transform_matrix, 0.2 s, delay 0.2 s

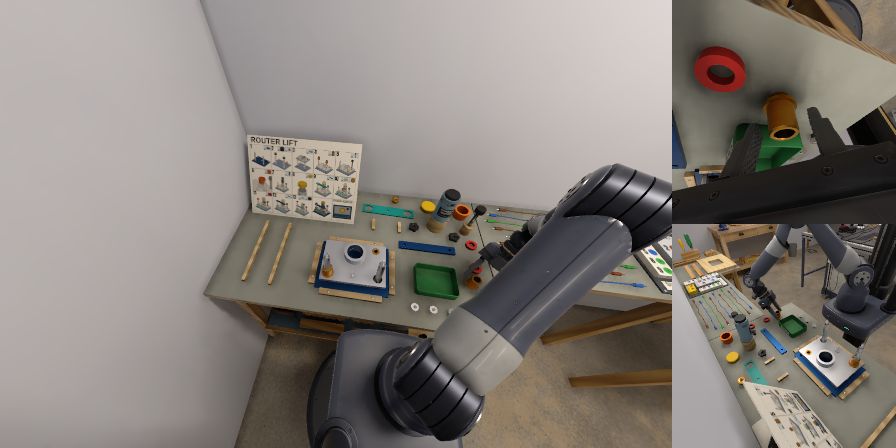R 373 -230 40, -33 42 -85, -79 -62 -1, 53. Base. Head 9 52. Camera 16 163 707, 61 9 -79, 15 -99 0
matrix: 0.524 -0.787 -0.325 0.373 -0.664 -0.617 0.423 -0.230 -0.533 -0.005 -0.846 0.040; gripper: 0.053
base: 0.000 0.000 0.000
head: 0.150 0.907

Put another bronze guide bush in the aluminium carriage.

matrix: 0.524 -0.787 -0.324 0.373 -0.665 -0.616 0.421 -0.230 -0.532 -0.005 -0.847 0.039; gripper: 0.013
head: 0.148 0.906
